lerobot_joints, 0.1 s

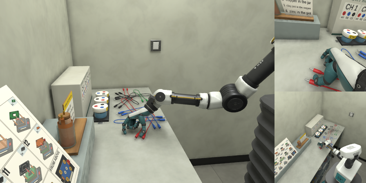R joints 23 16 69 35 -51 13, 590 -291 10, 13 47 -87, 96 -27 0, 43, tips 16 7 119, 15 87 120, 6 43 74, -10 40 67, -21 39 60. Torso joints 452. Base. Camera 522 536 512, 5 -94 -33, -100 -6 0
{"j1.pos": 23.1, "j2.pos": 15.5, "j3.pos": 68.8, "j4.pos": 35.1, "j5.pos": -51.1, "j6.pos": 12.6, "grip.pos": 45, "thumb_x.pos": 15.7, "thumb_y.pos": 7.3, "thumb_z.pos": 119.3, "index_x.pos": 14.7, "index_y.pos": 87.3, "index_z.pos": 120.2, "middle_x.pos": 5.9, "middle_y.pos": 43.4, "middle_z.pos": 74.0, "ring_x.pos": -10.0, "ring_y.pos": 40.0, "ring_z.pos": 66.6, "little_x.pos": -20.9, "little_y.pos": 39.1, "little_z.pos": 60.0, "t1.pos": 452.2, "forward.pos": 0.0, "left.pos": 0.0, "turn_left.pos": 0.0}

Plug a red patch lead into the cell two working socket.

{"j1.pos": 18.7, "j2.pos": 15.9, "j3.pos": 74.9, "j4.pos": 34.3, "j5.pos": -52.1, "j6.pos": 15.1, "grip.pos": 45, "thumb_x.pos": 15.3, "thumb_y.pos": 6.9, "thumb_z.pos": 119.3, "index_x.pos": 14.7, "index_y.pos": 87.2, "index_z.pos": 120.2, "middle_x.pos": 5.9, "middle_y.pos": 43.4, "middle_z.pos": 73.9, "ring_x.pos": -10.0, "ring_y.pos": 40.1, "ring_z.pos": 66.6, "little_x.pos": -20.6, "little_y.pos": 39.1, "little_z.pos": 60.1, "t1.pos": 452.1, "forward.pos": 0.0, "left.pos": 0.1, "turn_left.pos": 0.0}
